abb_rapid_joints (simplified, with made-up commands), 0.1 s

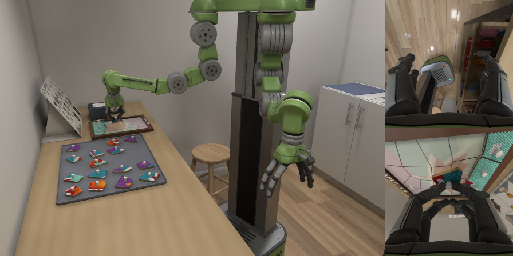R joints 31 -11 68 45 11 -119 26, 405 -538 89, -19 -46 -87, 93 -37 -1, 8, tips 18 -11 147, 18 12 147, -18 8 145, -18 -7 145. L joints 46 -27 75 65 121 147 -127, 336 465 97, 0 0 -100, 93 -36 0, 126, tips 18 74 147, 18 -74 147, -18 -74 147, -18 74 147. Torso joints 716. Base. Camera 1063 881 601, -60 -71 -37, -76 65 -1
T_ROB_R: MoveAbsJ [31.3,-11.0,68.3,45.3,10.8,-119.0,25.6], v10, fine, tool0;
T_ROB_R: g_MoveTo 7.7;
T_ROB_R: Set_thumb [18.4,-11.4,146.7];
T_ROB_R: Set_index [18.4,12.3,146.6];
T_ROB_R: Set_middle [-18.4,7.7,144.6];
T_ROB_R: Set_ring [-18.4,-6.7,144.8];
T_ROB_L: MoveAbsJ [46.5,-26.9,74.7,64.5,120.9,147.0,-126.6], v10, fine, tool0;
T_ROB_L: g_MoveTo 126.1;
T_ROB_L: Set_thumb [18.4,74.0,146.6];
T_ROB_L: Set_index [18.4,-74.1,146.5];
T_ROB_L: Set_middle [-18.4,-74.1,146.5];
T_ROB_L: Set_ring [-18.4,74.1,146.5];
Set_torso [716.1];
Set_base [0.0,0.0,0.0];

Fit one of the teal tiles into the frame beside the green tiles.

T_ROB_R: MoveAbsJ [37.9,-0.3,61.8,39.0,8.4,-114.4,22.6], v500, fine, tool0;
T_ROB_R: g_MoveTo 0.0;
T_ROB_R: Set_thumb [18.4,-6.3,144.9];
T_ROB_R: Set_index [18.4,4.7,144.0];
T_ROB_R: Set_middle [-18.4,6.4,144.1];
T_ROB_R: Set_ring [-18.4,-6.4,143.8];
T_ROB_L: MoveAbsJ [46.4,-26.9,74.7,64.6,120.8,147.0,-126.6], v10, fine, tool0;
Set_base [0.1,-0.2,0.0];
